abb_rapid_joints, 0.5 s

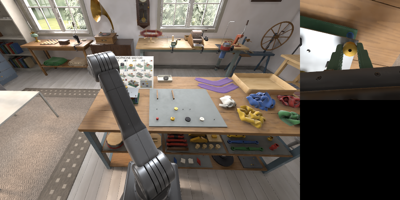R joints -36 59 48 0 73 -163, 641 348 96, 0 0 -100, -34 94 0, 27. Torso joints 430. Base. Head 3 41. Camera -84 6 679, 75 3 -66, 5 -100 0
MoveAbsJ [-36.4,59.1,47.9,0.2,73.1,-163.4], vmax, fine, tool0;
g_MoveTo 26.5;
Set_torso [430.0];
Set_base [0.0,0.0,0.0];
Set_head [2.6,41.3];

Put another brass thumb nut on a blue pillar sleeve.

MoveAbsJ [-36.5,59.3,48.3,0.0,72.4,-144.5], vmax, fine, tool0;
g_MoveTo 0.0;
Set_base [0.0,-0.1,0.0];
Set_head [2.5,41.3];
